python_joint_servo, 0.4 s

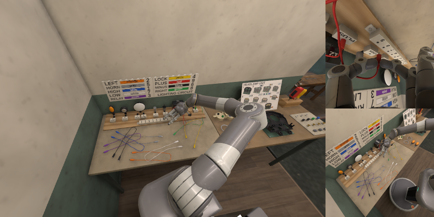R joints 79 73 60 93 -43 42 -161, 640 -252 98, 44 42 -79, -62 78 7, 4, tips 0 -17 159, 30 103 174, 0 10 161, -30 95 176. Torso joints 869. Base. Camera 14 123 891, 64 -29 -71, -41 -91 0
arm.servo_j([1.375, 1.274, 1.050, 1.626, -0.753, 0.736, -2.803])
arm.gripper.move(0.004)
arm.move_thumb(0.000, -0.017, 0.159)
arm.move_index(0.030, 0.103, 0.174)
arm.move_middle(0.000, 0.010, 0.161)
arm.move_ring(-0.030, 0.095, 0.176)
torso.move(0.869)
base.move(0.000, 0.000, 0.000)

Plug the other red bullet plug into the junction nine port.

arm.servo_j([1.383, 1.299, 1.050, 1.649, -0.788, 0.661, -2.848])
arm.gripper.move(0.000)
arm.move_thumb(0.000, 0.000, 0.148)
arm.move_index(0.030, 0.107, 0.170)
arm.move_middle(0.000, -0.015, 0.144)
arm.move_ring(-0.030, 0.094, 0.176)
